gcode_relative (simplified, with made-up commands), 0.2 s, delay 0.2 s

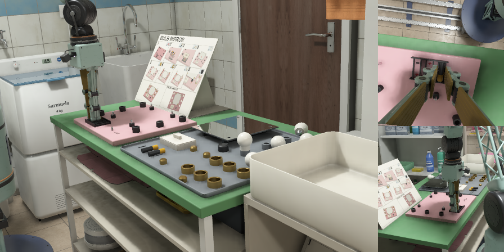R 377 -371 51, 0 0 -100, 1 100 0, 19. Base. Camera -164 -1891 430, 50 82 -27, 84 -53 -7

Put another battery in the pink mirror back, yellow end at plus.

G91 G1 X0.8 Y-16.9 Z17.6 A0.0 B0.0 C0.0 S28.0
